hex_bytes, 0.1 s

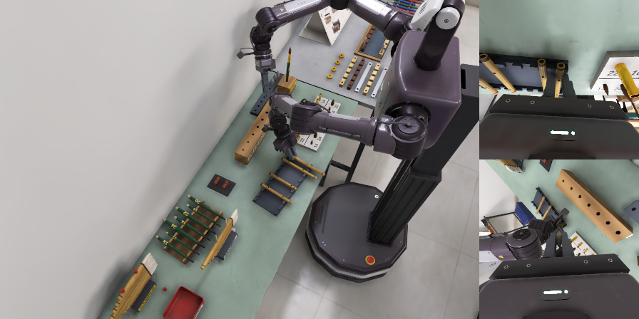R 75 1172 1099, 9 79 -60, -16 61 78, 10. L 191 1409 935, 35 90 -26, 60 0 80, 12. Base. Camera 2220, -2 84 55, 100 3 0

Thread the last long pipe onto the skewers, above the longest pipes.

800800800800800800FF279A7EA72881883F835FF3800800800
